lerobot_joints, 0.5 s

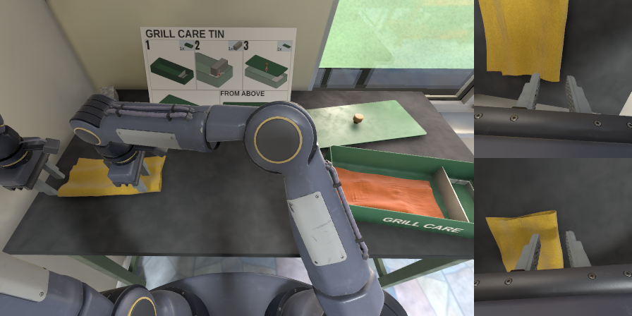R joints -44 62 31 62 -41 82 -15, 367 241 883, 9 0 -100, -100 -4 -9, 35. L joints 6 5 -29 99 -12 61 61, 358 464 883, 8 0 -100, -100 -4 -8, 36. Torso joints 370. Base. Head 0 52. Camera 47 2 1378, 62 0 -78, 0 -100 0
{"right_j1.pos": -44.1, "right_j2.pos": 61.6, "right_j3.pos": 31.4, "right_j4.pos": 62.2, "right_j5.pos": -40.8, "right_j6.pos": 81.9, "right_j7.pos": -15.2, "right_grip.pos": 32, "left_j1.pos": 6.5, "left_j2.pos": 5.4, "left_j3.pos": -29.0, "left_j4.pos": 98.8, "left_j5.pos": -12.3, "left_j6.pos": 61.1, "left_j7.pos": 60.7, "left_grip.pos": 32, "t1.pos": 370.4, "forward.pos": 0.0, "left.pos": 0.0, "turn_left.pos": 0.0, "pan.pos": -0.1, "tilt.pos": 51.6}

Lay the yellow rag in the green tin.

{"right_j1.pos": -42.2, "right_j2.pos": 63.3, "right_j3.pos": 30.0, "right_j4.pos": 67.7, "right_j5.pos": -42.2, "right_j6.pos": 74.9, "right_j7.pos": -14.0, "right_grip.pos": 32, "left_j1.pos": 8.8, "left_j2.pos": 9.3, "left_j3.pos": -30.0, "left_j4.pos": 103.3, "left_j5.pos": -10.6, "left_j6.pos": 52.5, "left_j7.pos": 60.0, "left_grip.pos": 32, "t1.pos": 370.4, "forward.pos": 0.0, "left.pos": -0.1, "turn_left.pos": 0.0, "pan.pos": -0.1, "tilt.pos": 51.6}
